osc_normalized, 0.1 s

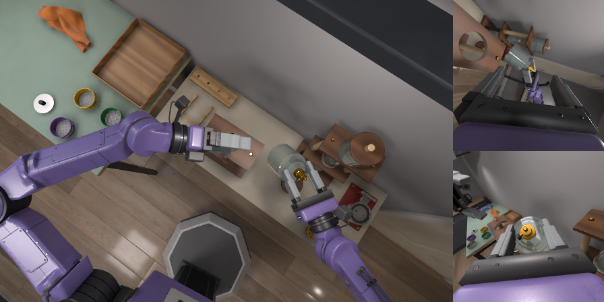R 548 -56 1134, 65 73 -18, 72 -68 -13, 55. L 523 113 1196, 36 -84 -39, 15 -37 92, 94. Base. Camera 428 89 1794, 13 6 -99, 45 -89 0

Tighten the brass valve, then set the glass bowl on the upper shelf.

[0.002, 0.024, 0.146, 0.077, -0.091, 0.103, 0.05, 0.015, -0.033, 0.013, -0.144, 0.042, 0.017, -1.00, 0.000, 0.000, 0.000]
